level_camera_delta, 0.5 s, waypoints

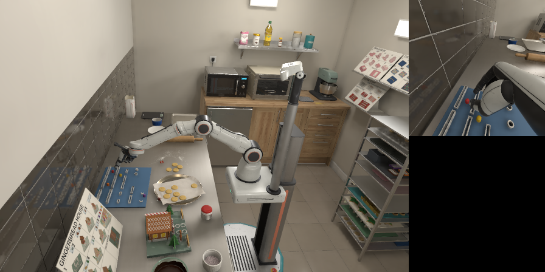R -511 1025 1499, -53 85 -5, -9 0 100, 7, tips 21 46 176, 23 86 178, 9 62 106, -14 57 94, -30 55 84. Base. Camera 1100, 3 46 89, 100 -6 0

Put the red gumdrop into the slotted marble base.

R471547497501501500499t500500501i500500500m500500500r500500500l500500500 B500500500
